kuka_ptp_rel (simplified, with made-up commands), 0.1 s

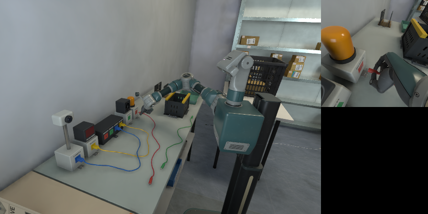R joints 109 55 -125 100 -124 90 -18, 584 -385 41, 47 -11 -88, -24 -97 0, 2, tips 17 34 106, 18 56 108, 7 45 63, -10 43 56, -22 42 51. Torso joints 657. Base. Camera 326 812 630, 9 -92 -39, -99 -12 5

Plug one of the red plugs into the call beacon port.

PTP_REL {A1 -0.17, A2 -0.22, A3 0.04, A4 -0.37, A5 0.04, A6 -0.16, A7 -0.05}
GRIP(0.6)
SET_index({index_x 0.7, index_y 1.6, index_z 0.0})
